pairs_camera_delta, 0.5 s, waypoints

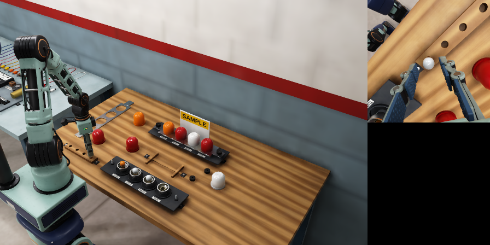R -449 124 1731, 1 81 59, -40 -54 74, 44. Base. Camera 1190, -1 -81 -59

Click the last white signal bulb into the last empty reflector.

position x=+0 y=+15 z=+11 rotation rx=+0.1 ry=+0.0 rz=+0.1 grip=-1 | base forward=+0 left=+0 turn_left=+0.0
